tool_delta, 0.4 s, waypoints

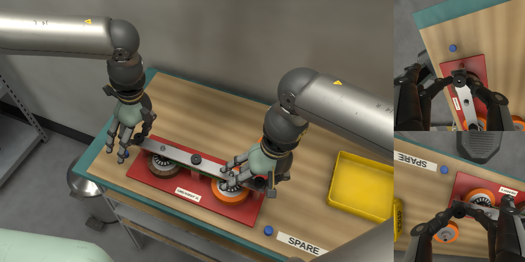R 123 713 359, -8 100 1, -99 -8 6, 21, tips 0 -20 145, 23 86 142, 0 19 146, -23 86 142. L -178 713 495, -5 100 -6, 67 8 74, 22, tips 0 21 145, 23 -79 145, 0 -19 146, -23 -79 144. Base. Camera 838, -3 82 58, 100 4 0

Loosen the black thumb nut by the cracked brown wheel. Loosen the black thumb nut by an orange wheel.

R501501501500507397485t500507498i500503498m500489496r500496502 L499500499500491393485t500491497i500501501m500513495r500502501 B500500500
